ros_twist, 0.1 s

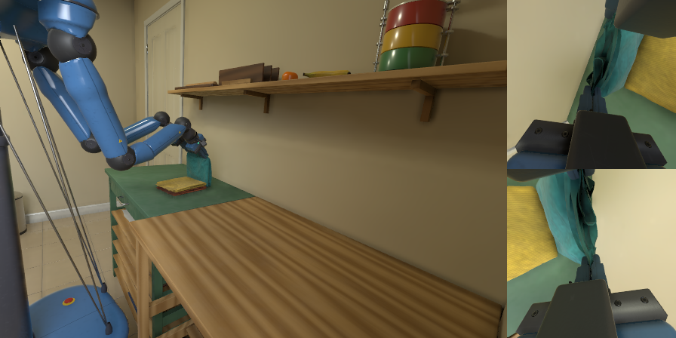R 657 -118 188, 70 12 -70, 70 7 71, 7. L 644 10 205, 71 0 -70, -70 -7 -71, 5. Base. Camera -145 -1106 397, 76 61 -21, 64 -76 8

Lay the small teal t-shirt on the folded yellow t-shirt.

right_twist: {linear: {x: -0.056, y: -0.006, z: -0.037}, angular: {x: 0.04, y: -0.08, z: 0.00}}
right_gripper: {position: 0.006}
left_twist: {linear: {x: -0.059, y: -0.007, z: -0.033}, angular: {x: -0.03, y: -0.04, z: 0.00}}
left_gripper: {position: 0.004}
cmd_vel: {linear: {x: 0.000, y: 0.000}, angular: {z: 0.00}}
